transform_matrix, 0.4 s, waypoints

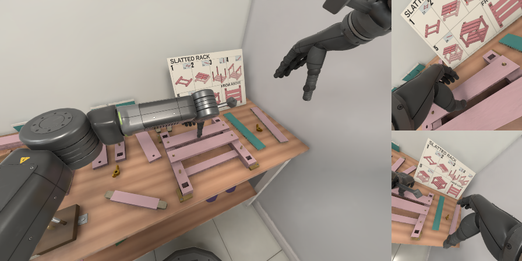R 466 -329 1088, 0 0 -100, 100 0 0, 96, tips 15 -12 123, 21 106 124, 4 106 125, -13 107 122, -28 104 102. L 578 -99 844, 2 -3 -100, -98 -19 -1, 58, tips 15 -10 124, 21 -83 126, 4 -83 125, -13 -84 122, -28 -86 110. Base. Camera 165 -18 1261, 69 -14 -71, -17 -99 3
right matrix: 0.001 1.000 0.003 0.466 1.000 -0.001 0.000 -0.329 0.000 0.003 -1.000 1.088; gripper: 0.096; thumb: 0.015 -0.012 0.123; index: 0.021 0.106 0.124; middle: 0.004 0.106 0.125; ring: -0.013 0.107 0.122; little: -0.028 0.104 0.102
left matrix: 0.191 -0.981 0.020 0.578 -0.981 -0.192 -0.028 -0.099 0.031 -0.014 -0.999 0.844; gripper: 0.058; thumb: 0.015 -0.010 0.124; index: 0.021 -0.083 0.126; middle: 0.004 -0.083 0.125; ring: -0.013 -0.084 0.122; little: -0.028 -0.086 0.110
base: 0.000 0.000 0.000

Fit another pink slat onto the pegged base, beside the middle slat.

right matrix: 0.001 1.000 0.002 0.467 1.000 -0.001 -0.001 -0.328 -0.001 0.002 -1.000 1.088
left matrix: -0.306 -0.952 0.011 0.600 -0.952 0.306 -0.022 0.046 0.017 -0.018 -1.000 0.893; little: -0.027 -0.086 0.110
